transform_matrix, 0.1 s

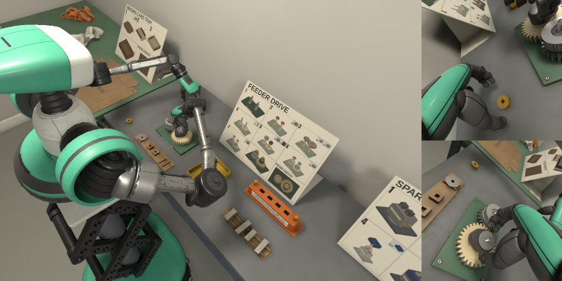R 413 39 80, 2 0 -100, 0 100 0, 46, tips 16 15 124, 24 77 126, 7 76 125, -10 42 58, -22 41 52. L 564 170 50, 1 -1 -100, -17 99 -1, 68, tips 15 -5 124, 24 -88 126, 6 -88 126, -10 -40 66, -22 -39 59. Base. Camera -30 -687 938, 43 51 -75, 76 -65 0
right matrix: -1.000 0.003 0.020 0.413 0.004 1.000 0.003 0.039 -0.020 0.003 -1.000 0.080; gripper: 0.046; thumb: 0.016 0.015 0.124; index: 0.024 0.077 0.126; middle: 0.007 0.076 0.125; ring: -0.010 0.042 0.058; little: -0.022 0.041 0.052
left matrix: -0.985 -0.171 0.007 0.564 -0.171 0.985 -0.008 0.170 -0.006 -0.009 -1.000 0.050; gripper: 0.068; thumb: 0.015 -0.005 0.124; index: 0.024 -0.088 0.126; middle: 0.006 -0.088 0.126; ring: -0.010 -0.040 0.066; little: -0.022 -0.039 0.059
base: 0.000 0.000 0.000

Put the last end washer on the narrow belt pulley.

right matrix: -1.000 0.003 0.020 0.413 0.003 1.000 0.003 0.039 -0.020 0.003 -1.000 0.089; gripper: 0.051; thumb: 0.016 0.013 0.124; index: 0.024 0.080 0.126; middle: 0.007 0.079 0.125; ring: -0.010 0.040 0.063; little: -0.021 0.039 0.057
left ring: -0.010 -0.040 0.065; little: -0.021 -0.039 0.059
